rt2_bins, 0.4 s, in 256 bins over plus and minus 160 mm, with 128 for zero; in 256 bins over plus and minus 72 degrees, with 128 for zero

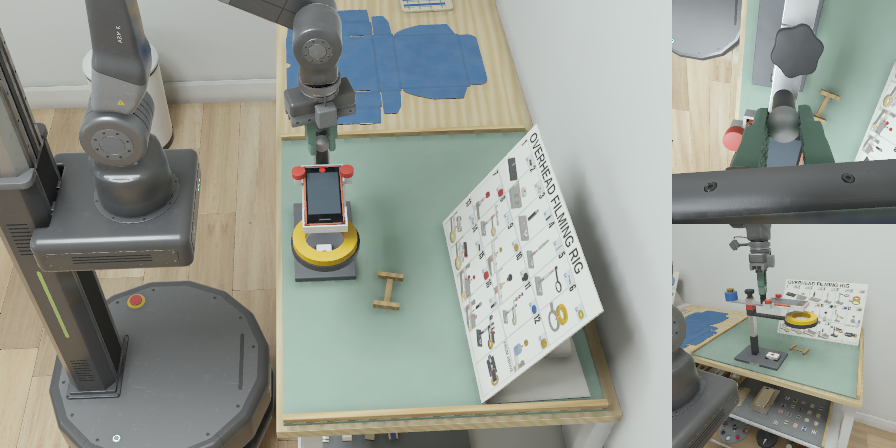R 425 -79 305, 1 -1 -100, 97 26 1, 24. Base. Camera 411 -1126 1285, 2 66 -75, 100 -4 -1

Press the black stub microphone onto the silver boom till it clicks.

0 128 128 128 129 128 128 158 128 128 128
